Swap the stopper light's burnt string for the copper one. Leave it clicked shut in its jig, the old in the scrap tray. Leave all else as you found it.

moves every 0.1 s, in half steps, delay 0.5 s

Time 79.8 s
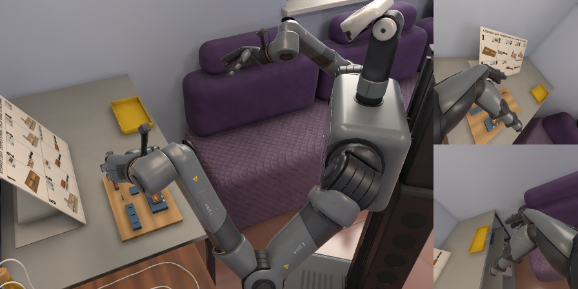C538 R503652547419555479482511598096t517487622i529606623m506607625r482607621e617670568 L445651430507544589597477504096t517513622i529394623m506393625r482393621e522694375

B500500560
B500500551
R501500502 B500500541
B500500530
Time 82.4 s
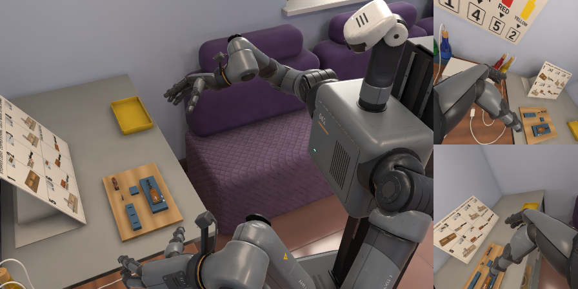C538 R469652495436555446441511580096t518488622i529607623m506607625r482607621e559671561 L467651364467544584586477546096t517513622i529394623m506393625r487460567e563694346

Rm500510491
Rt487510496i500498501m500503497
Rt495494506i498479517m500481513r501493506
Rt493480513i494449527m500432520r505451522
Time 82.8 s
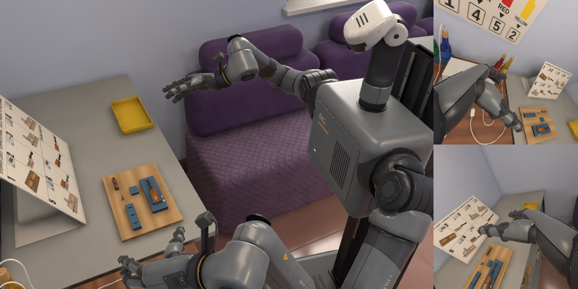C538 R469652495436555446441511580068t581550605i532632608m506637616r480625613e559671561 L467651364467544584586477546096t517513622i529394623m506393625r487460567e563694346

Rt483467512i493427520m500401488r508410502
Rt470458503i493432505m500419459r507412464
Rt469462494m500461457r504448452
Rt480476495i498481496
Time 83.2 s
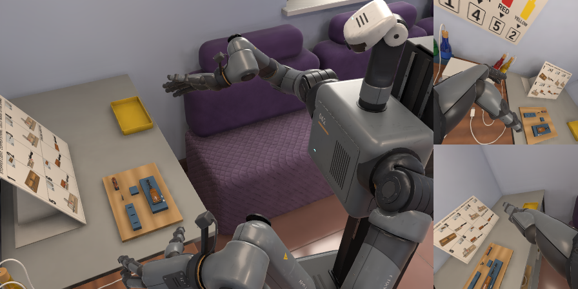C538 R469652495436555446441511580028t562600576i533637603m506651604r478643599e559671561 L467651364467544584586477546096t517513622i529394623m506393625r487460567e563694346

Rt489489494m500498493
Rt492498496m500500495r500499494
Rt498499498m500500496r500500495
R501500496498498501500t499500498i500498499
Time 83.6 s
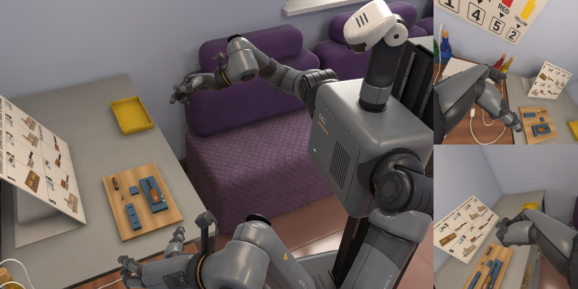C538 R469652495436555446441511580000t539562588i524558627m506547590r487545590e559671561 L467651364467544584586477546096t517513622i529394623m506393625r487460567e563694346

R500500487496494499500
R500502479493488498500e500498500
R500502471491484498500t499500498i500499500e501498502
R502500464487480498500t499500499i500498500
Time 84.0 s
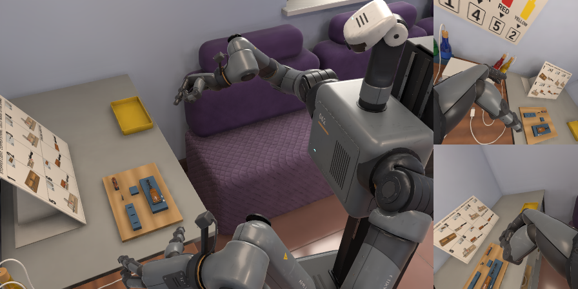C538 R469652495436555446441511580000t526544583i524549625m506544576r487540570e559671561 L467651364467544584586477546096t517513622i529394623m506393625r487460567e563694346

R505496455483478499500i500499500e499504498
R507494448479474498500e500498500
R508490443474472497500e500498500
R509482441468470499500e499502498
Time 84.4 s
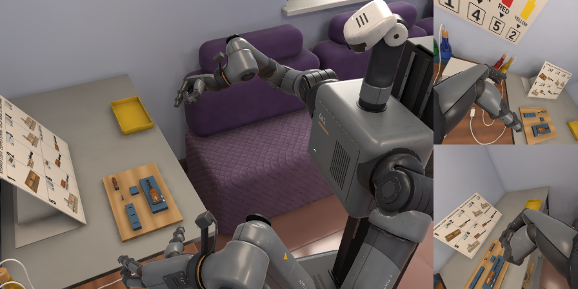C538 R469652491440553440437514576000t525544582i523547624m506544575r487540567e559671561 L467651364467544584586477546096t517513622i529394623m506393625r487460567e563694346

R512472442462468499500e501504498
R513462446458468498500e499506498
R512450450452470500500e499506498
R507438460446474500500e499506498
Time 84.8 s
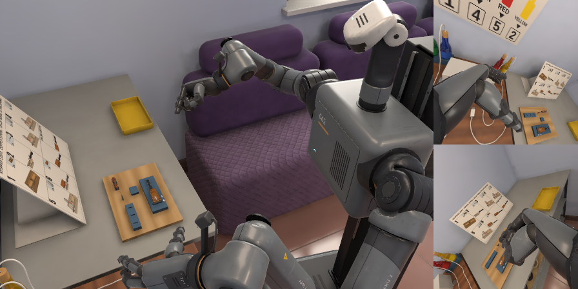C538 R470651480452545424425525562000t524544581i524547624m506544575r487540567e558671561 L467651364467544583586477546096t517513622i529394623m506393625r487460567e563694346

R499426475437478500500e499506498
R488418495433484499500e502508499
R476416518428492497500e501508498
R462414541423500494500e499510496
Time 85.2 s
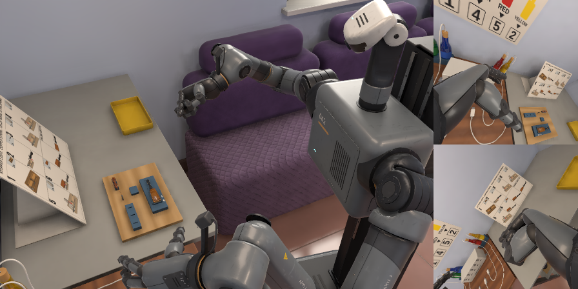C538 R474642466474517405414541530000t524544581i524548624m506544575r487540567e557671561 L467651364467544584586477546096t517513622i529394623m506393625r487460567e563694346

R448422562419506487500e496510495
R437438575416508479500e494510493
R432458581418508470500e491510492
R432480579421506461500e489510493
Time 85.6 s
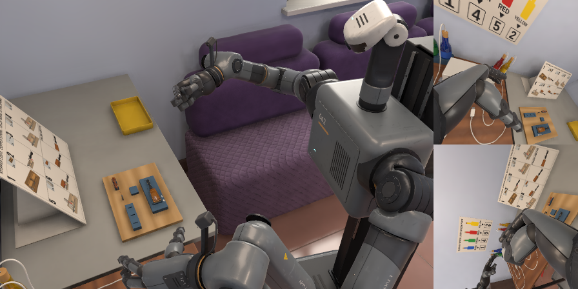C538 R472624464485471406413549498000t524544581i524548624m506544575r487540567e557671560 L467651364467544583586477546096t517513622i529394623m506393625r487460567e563694346

R428500574422502455500e488508493
R424522567422500450500e486506494
R417546565424502443500e484504494
R417564565425504439500e484502494
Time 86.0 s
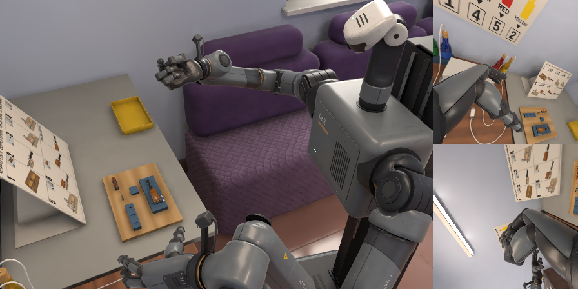C538 R461610478476430432418552476000t524544581i524548624m506544575r487540567e556672560 L467651364467544583586477546096t517513622i529394623m506393625r487460567e563694346

R418582562427506437500e484498496
R427590562428510434500e482492497
R436598557429512432500e484488501
R447606547431512431500e482484501
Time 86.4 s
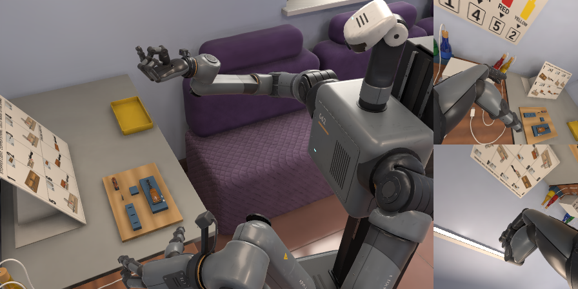C538 R441612497444419483439554442000t524544581i524548624m506544575r487540567e552674558 L467651364467544583586477546096t517513622i529394623m506393625r487460567e563694346

R463612536435514430500e484486501
R478616525439514429500e484482503
R493616517443512429500e486484502
R502608514446510433500e488486502
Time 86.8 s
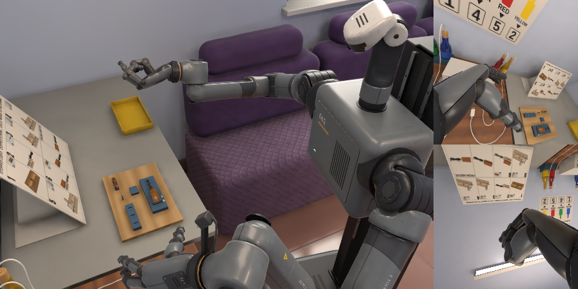C538 R426629509416450518457544421000t524544581i524548624m506544575r487540567e550674557 L467651364467544583586477546096t517513622i529394623m506393625r487460567e563694346

R508598514447510436500e490490501
R511586516447510443500
R515574514447508449500
R517562509448506453500
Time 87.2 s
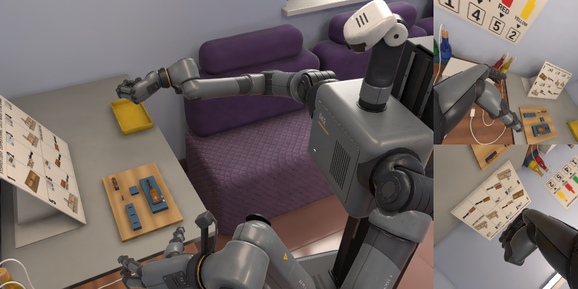C538 R419656517408510537465523409000t524544581i524548624m506544575r487540567e546672557 L467651364467544583586477546096t517513622i529394623m506393625r487460567e563694346

R520548502449504457500e495500497
R522534496451504461500e496498499
R522522491452502464500e498500499
R523514487453500468500e497502497
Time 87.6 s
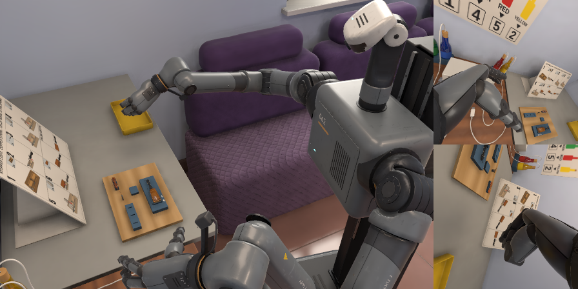C538 R421678520427561529464502407000t524544581i524548624m506544575r487540567e544670557 L467651364467544584586477546096t517513622i529394623m506393625r487460567e563694346

R522504483454498472500e497502497
R520498483457498475500e498500499
R518490484460498479500e498502499
R517484487465496481500e498500499
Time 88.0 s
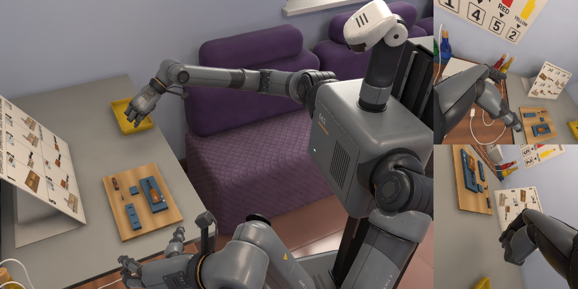C538 R427689519453588499458477412000t524544581i524548624m506544575r487540567e543670556 L467651364467544584586477546096t517513622i529394623m506393625r487460567e563694346

R515482487468496485500e498500499
R514482490471496488500e498502499
R512482492474496489500e498502499
R508482493479496492500e497502497
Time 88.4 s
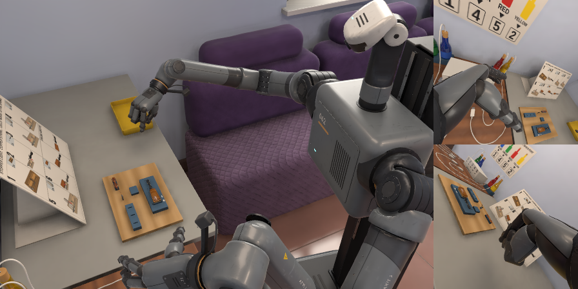C538 R432689515468591473453460421000t524544581i524548624m506544575r487540567e543670556 L467651364467544584586477546096t517513622i529394623m506393625r487460567e563694346

R507484496482498495500e498500499
R505488496486498496500
R504492499491498497500
hold
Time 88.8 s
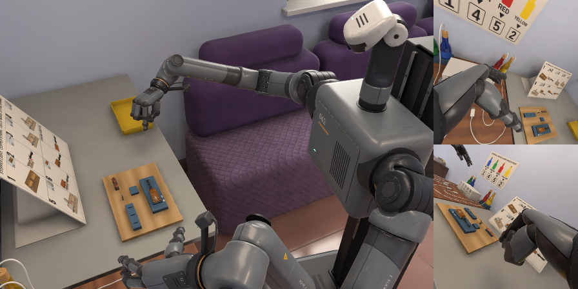C538 R435685511479585452450448430000t524544581i524548624m506544575r487540567e542671556 L467651364467544584586477546096t517513622i529394623m506393625r487460567e563694346

hold
R501502496 L498504513496500499500t500499500i500501500m500501500
R502504491 L497512530489502497500t500494502i499506501m500507500
R502510487 L493522559482504495500t500488502i499511501m500512500
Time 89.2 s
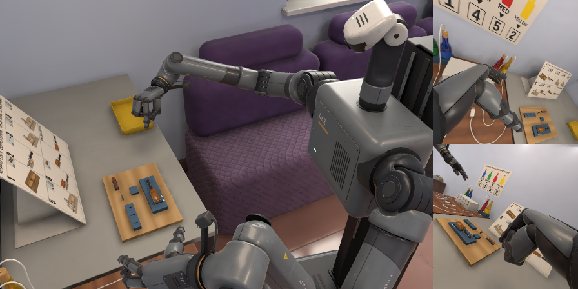C538 R437682510483579441449442436000t524544581i524548624m506544575r487540567e542671555 L467651364467544583586477546096t517513622i529394623m506393625r487460567e563694346

R501514481 L491528580475504493500t500486502i499514501m500512500
R501516477 L488534593469504493500t500489500i499512500m500512500
R501514477 L488536598467506493500t500491499i499511500m500512500
R501514477 L488536600467506493500t500492499i499511500m500512500
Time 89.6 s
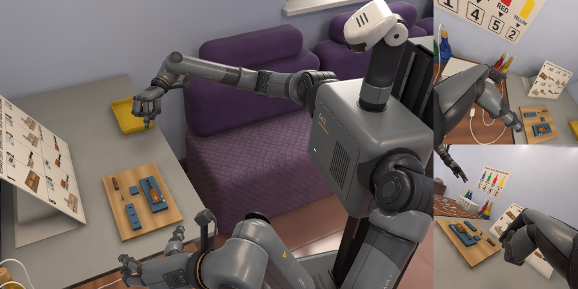C538 R437682509484579441449442437000t524544581i524548624m506544575r487540567e542671555 L466651366468546583586477546096t517513622i529395624m506394625r487460566e563694347

R501514477 L488536600468506491500t500488500i499512500m500512500
R501516475 L488538600468506491500t500488500i499512500m500512500
R501518475 L486538600469506493500t500489500i499512500m500512500
R501516477e502502499 L486538600469504493500t500491500i499505500m500511500
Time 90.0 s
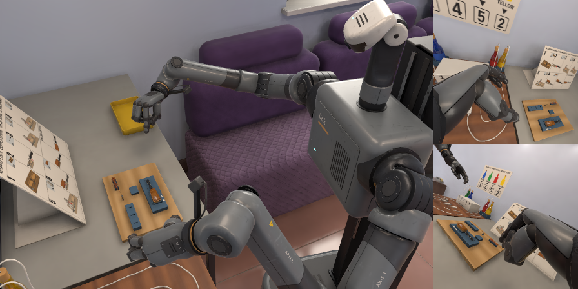C538 R437685505484579441449442437000t524544581i524548624m506544575r487540567e542673554 L464659383473563573586482548071t517497624i527411625m506409625r487460566e560692347

R502514480 L488538600469504493500t500491500i499506500m500505500
R504512484 L488536600467506493500t500499500
R504514486 L488536600469506493500t501487497i499510498m500507498r500499498
R502514487 L488538600469506493500t500497500i500501500m500502500r500499500
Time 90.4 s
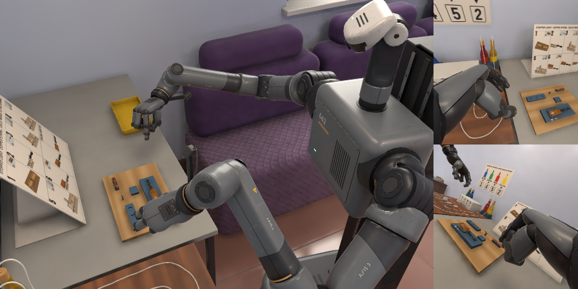C538 R438689499484579441449442437000t524544581i524548624m506544575r487540567e542675553 L462668406481582554587489547039t517483624i526428625m506426625r487460566e549687351

R502514487 L488540600469506493500t500491498i500504499m500504499r500500499
R503512489 L485542594470506492500t499503501i500496501m500498501r500500501e452448569
R503512489 L482546585473504494500e454432556
R503512489 L477552563475504495500r500500501e461430545
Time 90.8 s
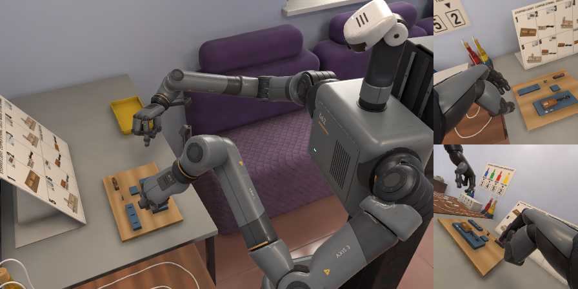C538 R438692496484579441449442437000t524544581i524548624m506544575r487540567e543676553 L459677427488594533589495546025t517475623i525435625m506433624r487460566e537680363

R503512489 L473554544480504496500i500499500m500499500e473442542
R502508491 L477544528486502496500e486466538
R501504496 L486528517493502498500e495488526
R501502498 L493514506e499498511
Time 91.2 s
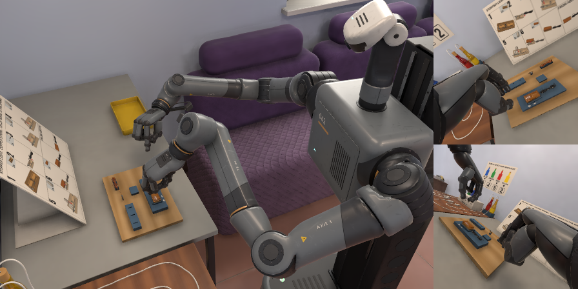C538 R439694494484579441449442436000t524544581i524548624m506544575r487540567e543677553 L456685445494599513590500543019t517470623i525435624m506435624r487460566e529673374

L498504501
hold
hold
R503502489 L498500501
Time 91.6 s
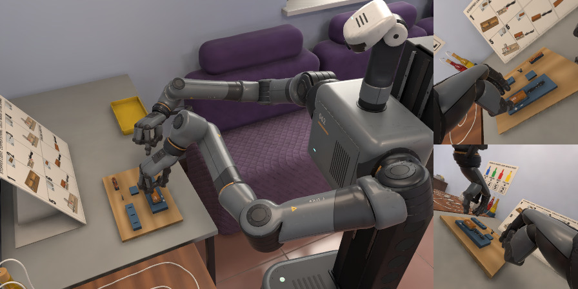C538 R439696492484579441449442437000t524544581i524548624m506544575r487540567e543678552 L452696453497600499591503541023t516473623i525433625m506434624r487460566e522661384

R505504474 L497502503
R508510450 L493504506499502502500
R510514430498502499500 L492504507499504502500
R514518421e499508496 L492504507
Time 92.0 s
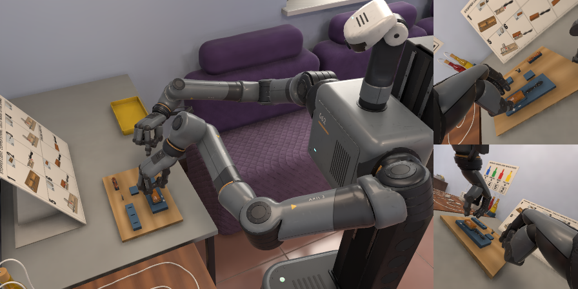C538 R439697491484579441449442437000t524544581i524548624m506544575r487540567e543678552 L451697454497600499591503541023t516473623i525433625m506434624r487460566e522661386

R514520423500502500500 L493506506499502502500
R511522434 L495508506
R510524449 L497506503
R507526467 L498506501
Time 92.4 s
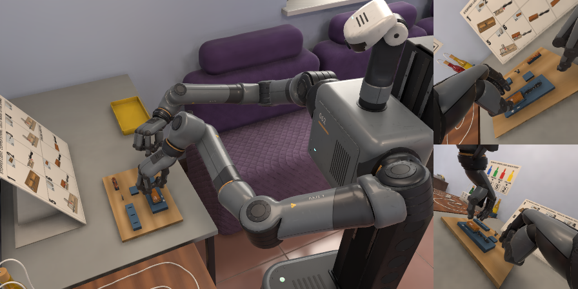C538 R440698484484579441449442437000t524544581i524548624m506544575r487540567e543679551 L450697454496600498592504540023t516473623i525433625m506434624r487460566e522660386

R505528482 L500506500
R502528493 L502506499
R502528499 L502506499
R502528501i500499500 L499506498
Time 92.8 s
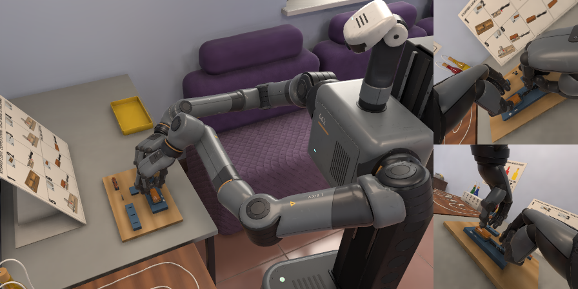C538 R443703468484579441448442437000t524544581i524548624m506544575r487540567e542681550 L449699456495600498592505539023t516473623i525433625m506434624r487460566e522661388

R501530502
R500530500501500498500i500496499
hold
R499530496i500494498
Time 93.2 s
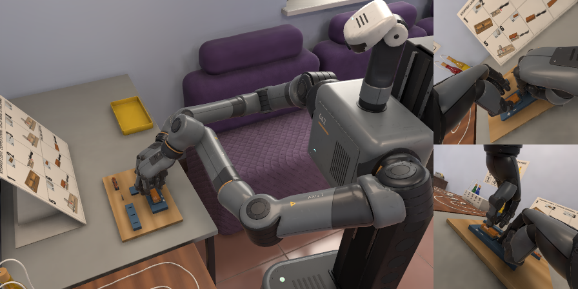C538 R444708465483578440448441438000t524544581i524549624m506544575r487540567e542684547 L449700456495600498592506539023t516473623i525433625m506434624r487460566e522661388

R499528496i500494498
hold
Ri499493497
Ri499492497 L493504498
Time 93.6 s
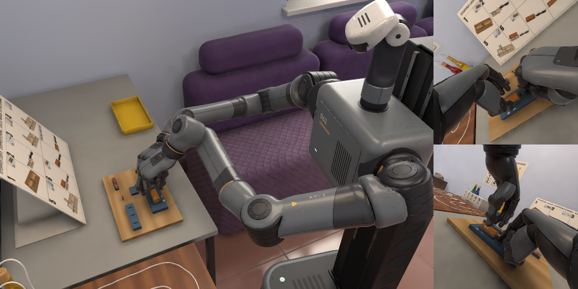C538 R444708466482578440448440439000t524544581i524551625m506544575r487540567e543685547 L449700456495600498592506539023t516473623i525433625m506434624r487460566e522661388

L491506498
Ri499493497
R500530500i499492497
Ri499492497 L496502501
hold
Ri499490496 L496506501
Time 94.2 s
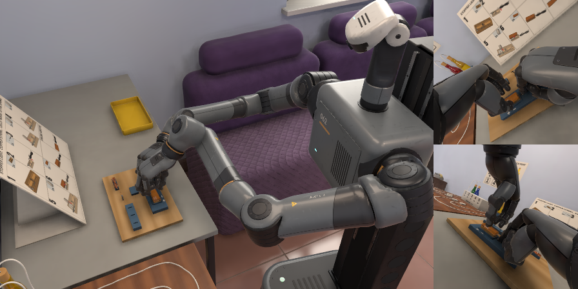C538 R444708465482578439448440439000t524544581i524550625m506544575r487540567e543685547 L449700456495600498592506539023t516473623i525433625m506434624r487460566e522661388

Ri499489496 L496512499
R499532498 L496518499
R500534500i499489495 L496520499
Ri499490496 L496520499
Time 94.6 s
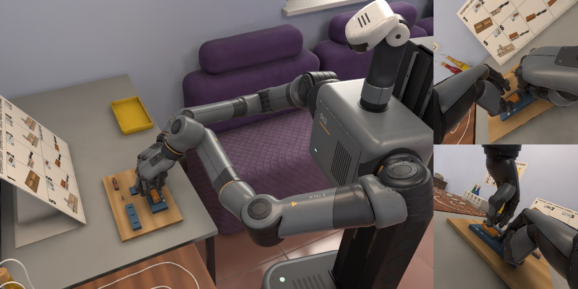C538 R444708465482577439448440439000t524544581i524550625m506544575r487540567e543685547 L449701456495600498592506539023t516473623i525433625m506434624r487460566e522661388

R500536500i499491496 L496518499
L496514501
hold
Ri499490496
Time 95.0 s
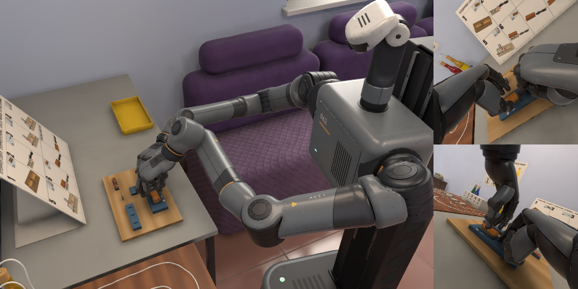C538 R444708465482577439448440439000t524544581i524548624m506544575r487540567e543685547 L449702455495600498592506539023t516473623i525433625m506434624r487460566e523662388

hold
hold
Lt500496500i500504500m500504500
Ri499489495 Lt500495500i500505500m500505500
